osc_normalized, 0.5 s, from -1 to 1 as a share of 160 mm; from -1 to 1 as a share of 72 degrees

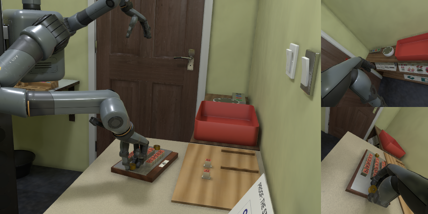R 238 -446 39, 0 0 -100, 94 33 0, 21, tips 17 27 124, 25 65 125, 6 63 125, -13 40 60. L 588 149 414, 0 0 -100, -100 0 0, 96, tips 17 13 122, 29 -106 123, 6 -107 125, -18 -107 121. Camera -250 -1318 506, 54 80 -26, 83 -55 5

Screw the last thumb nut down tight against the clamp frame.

[-0.003, -0.001, 0.008, -0.006, 0.003, 0.762, 0.30, 0.000, -0.040, 0.001, 0.001, 0.036, -0.001, 0.000, 0.067, 0.000, 0.001, 0.001, 0.036, 0.000, -0.003, 0.000, 0.000, 0.000, 0.000, -1.00, 0.000, 0.000, 0.000, 0.000, 0.000, 0.000, 0.000, 0.000, 0.000, 0.000, 0.000, 0.000]
